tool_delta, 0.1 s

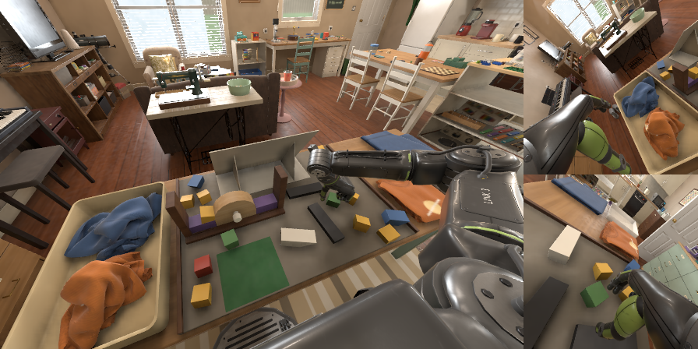R 267 520 401, 0 100 1, 99 0 12, 62, tips 15 8 125, 24 85 125, 7 85 126, -10 40 66, -21 39 59. L -483 188 36, 0 100 0, 34 0 -94, 96, tips 15 12 123, 23 -106 124, 6 -106 125, -10 -40 66, -21 -39 60. Base. Head -20 45. Camera 1384, 0 71 71, 100 0 0

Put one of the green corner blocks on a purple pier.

R508512503500499529501t499500500i500500500m500501500r500500500l501500499 L500500500t500500500i499500500m500500500r500500500l500500500 B500500500
